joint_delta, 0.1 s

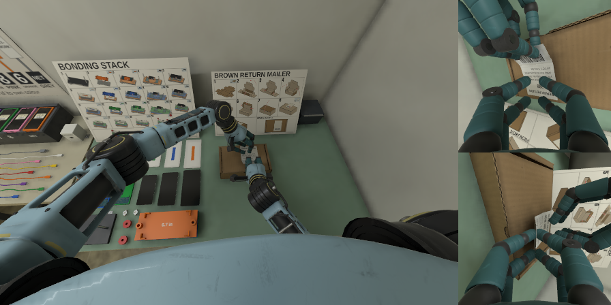R joints -27 11 -29 123 -38 -54 46, 407 -136 946, 78 -7 -62, 62 -6 78, 0, tips 18 -3 130, 19 7 131, -19 6 130, -19 -5 129. L joints 63 1 -82 55 89 -63 -59, 477 -125 963, -14 -48 -87, 23 84 -50, 11, tips 19 14 131, 19 -13 131, -19 -14 131, -19 14 131. Torso joints 853. Base. Head -7 59. Camera 120 -10 1537, 51 -6 -86, -12 -99 0

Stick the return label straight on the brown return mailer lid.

R501497501495504496499500t500511495i500476484m500478487r500517490 L477469496448491523474501t500500500i500500500m500500500r500500500 B500500500
